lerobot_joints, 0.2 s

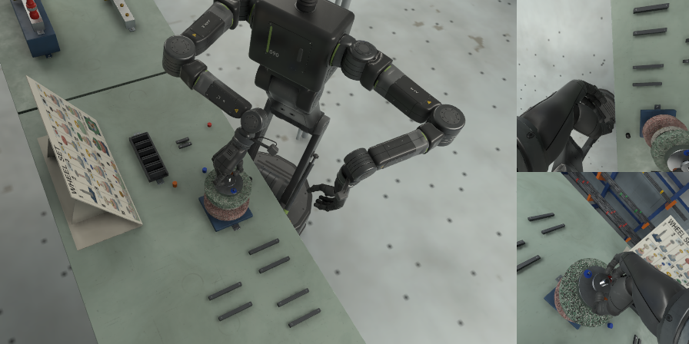R joints 89 5 -99 92 51 -88 107, 484 65 1022, 3 4 -100, 97 -26 2, 24, tips 16 20 107, 17 72 108, 6 45 63, -10 42 56, -22 41 51. L joints 87 78 -90 111 96 -78 125, 392 320 1047, 8 -75 -66, 1 -66 75, 40, tips 15 -19 124, 21 -74 125, 4 -75 125, -12 -75 122, -28 -77 109. Torso joints 393. Base. Camera 1213 455 2294, -53 -21 -82, -52 85 11
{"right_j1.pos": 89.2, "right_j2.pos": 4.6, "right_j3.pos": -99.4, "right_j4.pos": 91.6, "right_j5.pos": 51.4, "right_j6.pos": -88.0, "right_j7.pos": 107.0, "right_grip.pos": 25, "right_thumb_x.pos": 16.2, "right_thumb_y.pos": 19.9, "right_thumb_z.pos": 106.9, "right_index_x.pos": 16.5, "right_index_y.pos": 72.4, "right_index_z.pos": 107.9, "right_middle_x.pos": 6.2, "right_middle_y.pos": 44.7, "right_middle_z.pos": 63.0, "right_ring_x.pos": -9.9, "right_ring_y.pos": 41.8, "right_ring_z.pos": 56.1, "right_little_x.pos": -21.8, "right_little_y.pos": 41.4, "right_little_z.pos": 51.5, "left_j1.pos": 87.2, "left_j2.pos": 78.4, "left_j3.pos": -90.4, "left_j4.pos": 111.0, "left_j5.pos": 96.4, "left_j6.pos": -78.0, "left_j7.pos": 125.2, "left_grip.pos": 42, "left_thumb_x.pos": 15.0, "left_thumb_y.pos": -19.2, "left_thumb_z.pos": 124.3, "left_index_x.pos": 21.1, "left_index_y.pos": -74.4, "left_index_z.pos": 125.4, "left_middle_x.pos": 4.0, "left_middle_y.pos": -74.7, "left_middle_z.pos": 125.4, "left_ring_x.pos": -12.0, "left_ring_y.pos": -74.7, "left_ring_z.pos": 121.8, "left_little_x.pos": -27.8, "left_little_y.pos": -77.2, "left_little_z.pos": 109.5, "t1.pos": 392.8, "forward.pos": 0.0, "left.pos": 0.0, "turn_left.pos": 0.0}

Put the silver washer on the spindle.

{"right_j1.pos": 88.2, "right_j2.pos": 4.6, "right_j3.pos": -100.1, "right_j4.pos": 91.4, "right_j5.pos": 50.3, "right_j6.pos": -87.4, "right_j7.pos": 107.5, "right_grip.pos": 9, "right_thumb_x.pos": 16.3, "right_thumb_y.pos": 26.6, "right_thumb_z.pos": 105.0, "right_index_x.pos": 17.6, "right_index_y.pos": 65.2, "right_index_z.pos": 105.7, "right_middle_x.pos": 6.2, "right_middle_y.pos": 44.7, "right_middle_z.pos": 62.9, "right_ring_x.pos": -10.0, "right_ring_y.pos": 42.0, "right_ring_z.pos": 55.7, "right_little_x.pos": -21.4, "right_little_y.pos": 41.4, "right_little_z.pos": 51.5, "left_j1.pos": 87.2, "left_j2.pos": 78.4, "left_j3.pos": -90.4, "left_j4.pos": 111.0, "left_j5.pos": 96.4, "left_j6.pos": -78.0, "left_j7.pos": 125.2, "left_grip.pos": 42, "left_thumb_x.pos": 15.1, "left_thumb_y.pos": -19.1, "left_thumb_z.pos": 124.3, "left_index_x.pos": 21.0, "left_index_y.pos": -73.8, "left_index_z.pos": 125.3, "left_middle_x.pos": 4.0, "left_middle_y.pos": -74.8, "left_middle_z.pos": 125.4, "left_ring_x.pos": -12.0, "left_ring_y.pos": -74.5, "left_ring_z.pos": 121.7, "left_little_x.pos": -27.8, "left_little_y.pos": -77.4, "left_little_z.pos": 109.5, "t1.pos": 392.8, "forward.pos": 0.0, "left.pos": -0.1, "turn_left.pos": 0.0}
